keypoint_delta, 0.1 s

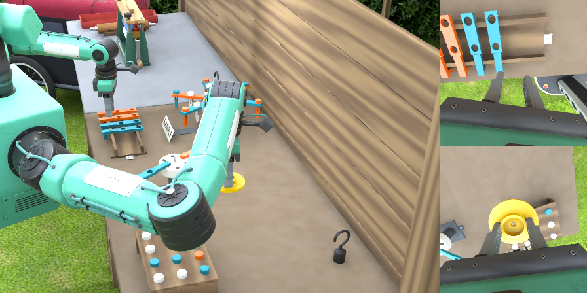R 22 779 1245, 1 100 1, 10 1 -99, 42. L -360 901 1846, 1 100 -1, 2 -1 -100, 34. Base. Camera 1038, 0 49 87, 100 -1 0

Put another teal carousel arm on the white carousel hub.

R500500500501500490499500510 L481536530512500504487499500 B500500500
